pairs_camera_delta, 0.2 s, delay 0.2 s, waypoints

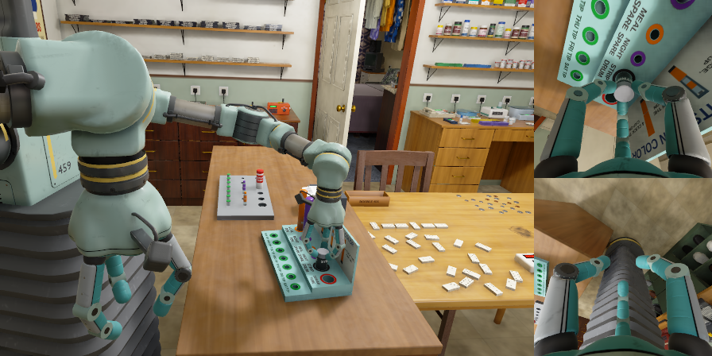R -149 142 404, -4 92 38, -99 3 -16, 43, tips 0 -29 147, 26 15 147, -25 15 146. L 141 185 922, -3 93 37, 30 -35 89, 25, tips 0 22 146, 17 -9 146, -17 -11 146. Base. Camera 592, 4 -93 -37

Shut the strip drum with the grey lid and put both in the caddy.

R: position x=+0 y=+0 z=+0 rotation rx=+0.0 ry=-0.2 rz=+0.5 grip=+1 thumb thumb_x=+0 thumb_y=+0 thumb_z=+0 index index_x=+0 index_y=+0 index_z=+0 middle middle_x=+0 middle_y=+0 middle_z=+0 | L: position x=-1 y=+11 z=+5 rotation rx=+0.0 ry=-0.1 rz=+0.5 grip=-16 thumb thumb_x=+0 thumb_y=-12 thumb_z=-5 index index_x=-14 index_y=+6 index_z=-7 middle middle_x=+15 middle_y=+10 middle_z=-8 | base forward=+0 left=+0 turn_left=+0.0
